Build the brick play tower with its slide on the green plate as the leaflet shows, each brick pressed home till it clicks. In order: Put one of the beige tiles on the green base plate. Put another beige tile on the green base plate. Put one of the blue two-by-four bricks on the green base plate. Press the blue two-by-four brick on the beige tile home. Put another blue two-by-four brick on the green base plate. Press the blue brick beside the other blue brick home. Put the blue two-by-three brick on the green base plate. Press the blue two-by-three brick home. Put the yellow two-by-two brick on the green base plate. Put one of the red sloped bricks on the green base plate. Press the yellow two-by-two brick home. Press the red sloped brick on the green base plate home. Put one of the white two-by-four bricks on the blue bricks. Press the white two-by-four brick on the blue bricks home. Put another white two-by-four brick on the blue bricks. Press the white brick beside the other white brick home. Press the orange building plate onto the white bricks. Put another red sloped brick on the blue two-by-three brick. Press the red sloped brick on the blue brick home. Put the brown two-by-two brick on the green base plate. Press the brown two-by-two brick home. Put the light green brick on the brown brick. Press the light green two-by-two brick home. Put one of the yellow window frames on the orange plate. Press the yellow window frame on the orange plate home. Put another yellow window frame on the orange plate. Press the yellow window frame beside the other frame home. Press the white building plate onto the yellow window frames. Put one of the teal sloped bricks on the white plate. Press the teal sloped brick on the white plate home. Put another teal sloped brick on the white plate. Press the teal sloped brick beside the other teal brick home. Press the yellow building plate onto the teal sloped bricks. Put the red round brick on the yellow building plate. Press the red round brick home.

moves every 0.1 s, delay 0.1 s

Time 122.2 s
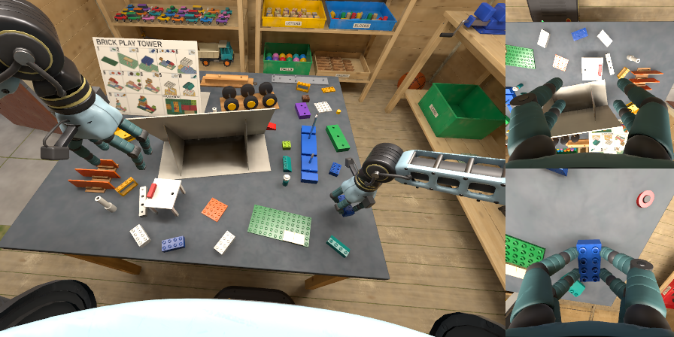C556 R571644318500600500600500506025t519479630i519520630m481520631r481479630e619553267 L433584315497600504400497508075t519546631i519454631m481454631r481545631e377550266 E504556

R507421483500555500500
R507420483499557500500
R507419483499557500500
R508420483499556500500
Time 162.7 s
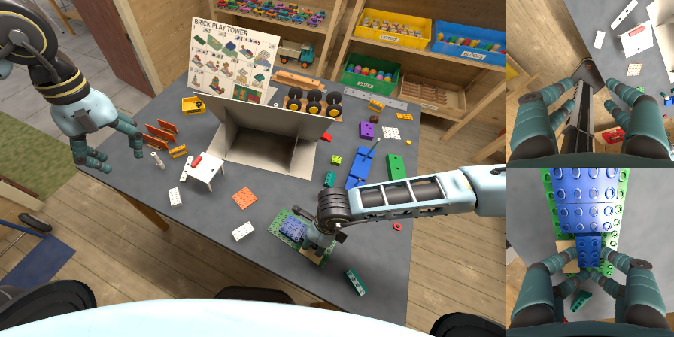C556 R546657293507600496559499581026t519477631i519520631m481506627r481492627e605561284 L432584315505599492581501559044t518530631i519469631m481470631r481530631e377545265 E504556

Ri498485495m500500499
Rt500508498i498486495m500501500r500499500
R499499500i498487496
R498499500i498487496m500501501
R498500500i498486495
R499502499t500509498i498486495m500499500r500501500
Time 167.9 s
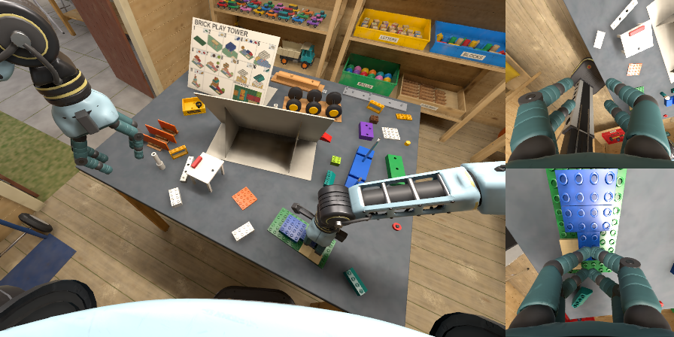C556 R545655294507600496559499581000t518496630i519507630m481504630r481491630e605560285 L432584315505600492581501559044t518530631i519469631m481470631r481530631e377546266 E504556

R501512499t500525482i500464472m500466471r500535473
R501512498t500526483i500464474m500466473
R500512498i500465475r500534475
hold
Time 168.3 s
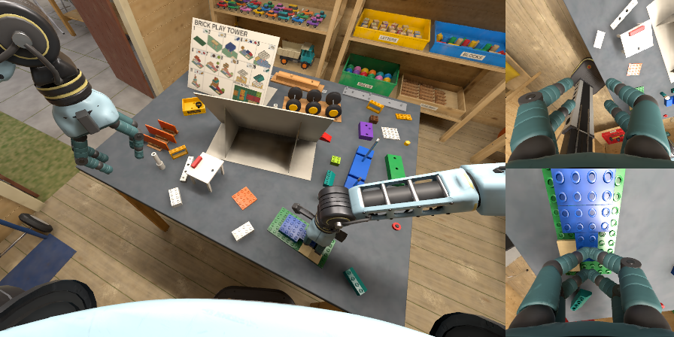C556 R546656295506600498559498581000t518496630i519504628m481502629r481493629e605560285 L432584315505600492581501559044t518530631i519469631m481470631r481530631e377546266 E504556

hold
R499508497
R499503497
R499497497
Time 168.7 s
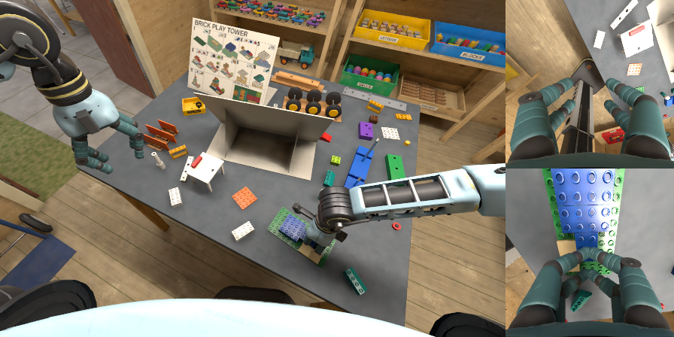C556 R546656295506600498559498581000t518496630i519505628m481502629r481493629e605560285 L432584315505600492581501559044t518530631i519469631m481470631r481530631e377546266 E504556

R499491497t500525483i500466475m500467473
R499485498t500514491i500477486m500479485r500523486
R500479498t500491499i500503498m500506498r500498498
R500479498t500475502i500523502m500526502r500479502
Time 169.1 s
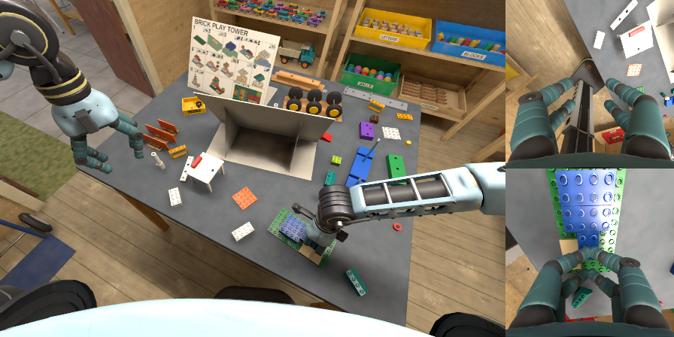C556 R545653293507600496559499581000t518495630i519505629m481503629r481493629e606558283 L432584315505599491581501559044t518530631i519469631m481470631r481530631e377545265 E504556

R501482499t500476502i500526502m500527502r500476502
R501489499t500482501
Rt500492500
Rm500505500
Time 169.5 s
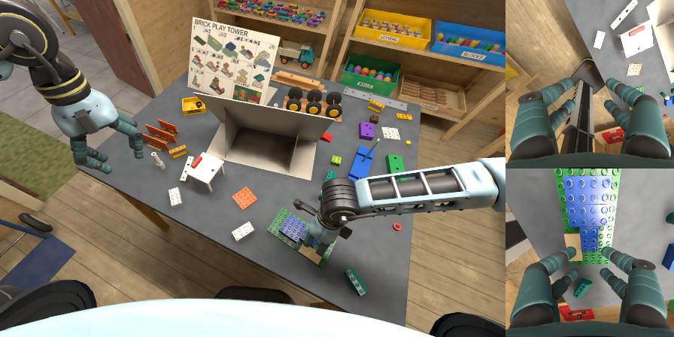C556 R545647293507600496559499581041t518471631i519528631m481528631r481472631e607556283 L432584315505599492581501559044t518530631i519469631m481470631r481530631e377545265 E504556

R500500499
hold
hold
R506488501500499500500t500501500i500499500m500499500r500501500
R513475504500497500500
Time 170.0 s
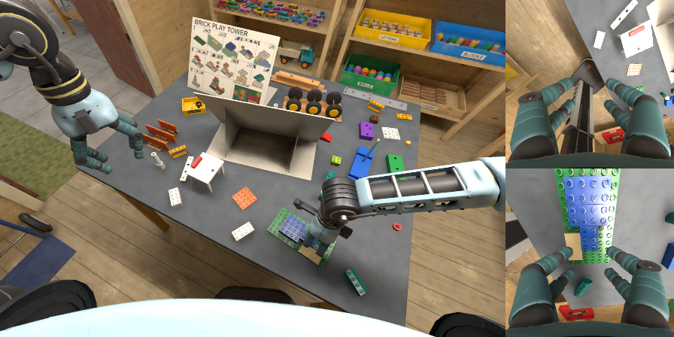C556 R546646293507600496558499581045t518469631i519531631m481531631r481469631e608555282 L432584315505599492581501559044t518530631i519469631m481470631r481530631e377545265 E504556

R520460507500492500500
R525450509500487500500
R529442510500483500500
R532437511500481500500e524473460
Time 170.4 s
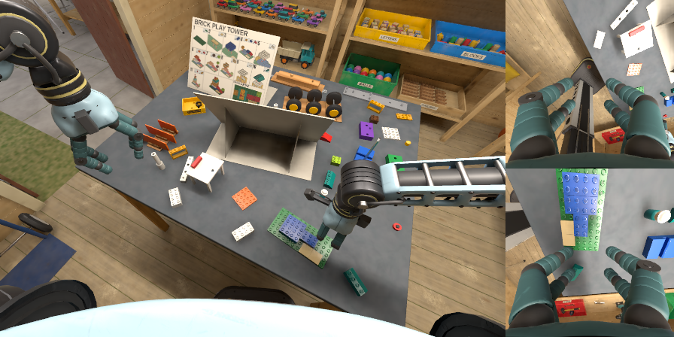C556 R553631297507600497548499588044t518470631i519530631m481530631r481470631e616547273 L432584315505599491581501559044t518530631i519469631m481470631r481530631e377546265 E504556

R533434512500480500500
R533433512500479499500
R533433512500479499500
R533434512500479499500
